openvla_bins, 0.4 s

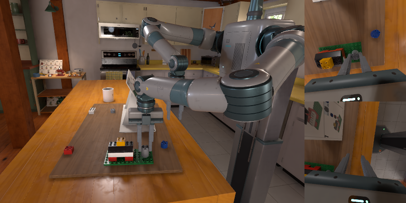R 108 75 880, -3 95 32, 100 0 10, 46. L -29 187 730, -3 95 32, 100 0 10, 30. Base. Camera 1430, 3 -95 -32

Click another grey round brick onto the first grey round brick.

128 128 128 128 128 128 92 128 127 128 128 128 128 92 128 128 128
